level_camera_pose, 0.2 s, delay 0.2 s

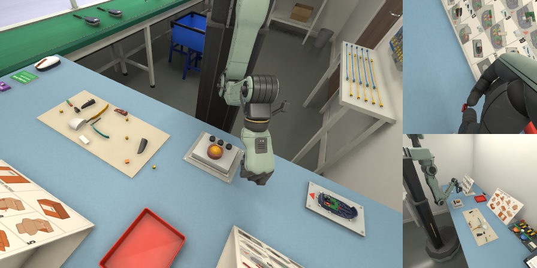R 208 509 288, -4 99 11, 18 11 -98, 0, tips 22 43 129, 25 67 131, 8 53 78, -14 50 70. Base. Camera 621, 9 76 64, 99 -11 0
R552627322496599511518511402000t500500500i500500500m500500500r500500500 B500500500

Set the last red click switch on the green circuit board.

R579629316494599511544512411000t500503498i501496498
